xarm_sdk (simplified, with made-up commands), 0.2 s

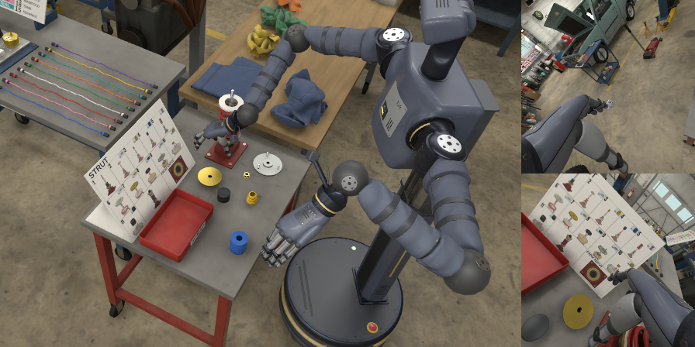R 603 -217 156, 1 0 -100, 96 -29 1, 96, tips 15 -12 123, 24 106 124, 6 106 125, -10 40 65, -22 39 60. L 470 430 551, 0 0 -100, -91 -42 0, 96, tips 15 12 123, 21 -106 124, 4 -106 125, -13 -107 122, -28 -104 102. Base. Camera 694 1038 1512, -14 -64 -76, -99 8 11
right.set_servo_cartesian([602.6, -217.3, 156.3, 179.6, 0.2, 73.0])
right.set_gripper_position(850)
right.move_thumb(14.9, -12.4, 122.9)
right.move_index(23.6, 105.8, 124.0)
right.move_middle(6.2, 105.9, 125.3)
right.move_ring(-9.6, 39.9, 65.5)
right.move_little(-21.6, 39.1, 59.7)
left.set_servo_cartesian([469.6, 429.7, 551.0, 179.9, -0.2, -64.9])
left.set_gripper_position(850)
left.move_thumb(15.1, 12.0, 123.1)
left.move_index(21.1, -105.7, 124.2)
left.move_middle(4.0, -106.2, 125.3)
left.move_ring(-12.5, -106.9, 121.6)
left.move_little(-28.1, -104.4, 102.2)
base.move(0.0, 0.0, 0.0)

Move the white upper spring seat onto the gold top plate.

right.set_servo_cartesian([597.8, -227.3, 208.1, 180.0, 0.2, 73.1])
right.move_thumb(14.9, -12.5, 123.2)
right.move_index(23.6, 105.9, 124.0)
right.move_middle(6.2, 106.0, 125.3)
right.move_ring(-9.7, 39.9, 65.0)
right.move_little(-21.4, 39.1, 59.7)
left.set_servo_cartesian([469.8, 429.6, 551.3, 179.9, -0.2, -64.9])
